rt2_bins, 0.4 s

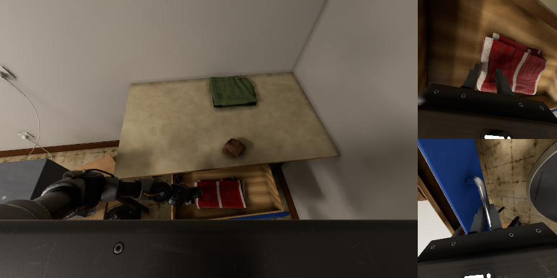R 173 -105 729, 70 8 -71, -70 -8 -71, 12. L 342 61 746, 24 -30 -92, 10 -94 33, 36. Base. Head 0 58. Camera 119 0 1626, 53 0 -85, 0 -100 0

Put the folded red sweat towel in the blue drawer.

0 128 128 128 128 128 128 255 127 129 150 137 129 128 171 128 128 128 128 128
